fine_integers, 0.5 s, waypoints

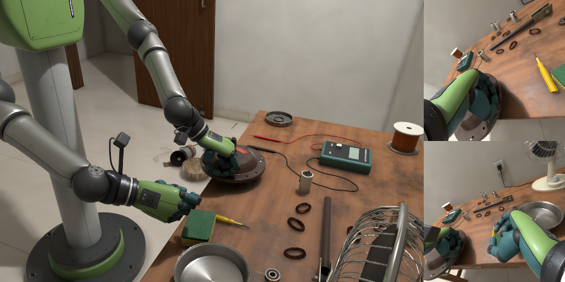R 731 -153 821, 8 86 -50, 100 -7 3, 5, tips 18 33 107, 18 61 108, 6 44 74, -10 40 66, -22 39 59. L 719 16 765, 8 4 -100, -87 -48 -9, 0, tips 17 -35 107, 19 -55 109, 6 -44 74, -9 -40 66, -21 -39 59. Camera 1103 -649 1318, -47 73 -50, 84 54 1
73133,-15279,82081,-16483,-15599,-9751,469,1764,3265,10684,1794,6104,10794,639,4365,7400,-1017,4048,6551,-2183,3906,5928,71862,1605,76489,-26422,15579,-812,0,1709,-3500,10698,1899,-5467,10880,635,-4353,7415,-949,-3999,6610,-2102,-3911,5913

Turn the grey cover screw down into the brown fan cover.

73144,-15291,82119,-16465,-15640,-9758,481,1770,3184,10683,1797,6139,10780,634,4359,7370,-1023,4047,6565,-2157,3902,5921,71784,1626,76456,-25508,17010,-863,0,1772,-3976,10405,1978,-4736,10449,640,-4361,6924,-945,-3996,6120,-2107,-3912,5570
